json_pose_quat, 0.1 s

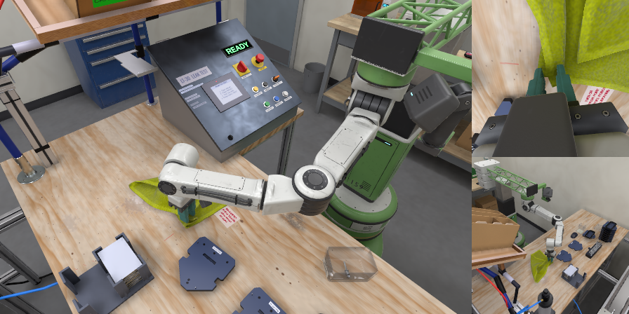R 875 -226 958, 7 2 -100, -96 -26 -7, 22. Camera 1117 239 1701, -50 -52 -70, -73 69 1
{"arm": {"position": [0.875, -0.226, 0.958], "rotation": [0.028, -0.792, 0.609, -0.022], "gripper": 0.022}}

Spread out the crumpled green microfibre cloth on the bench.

{"arm": {"position": [0.876, -0.226, 0.949]}}
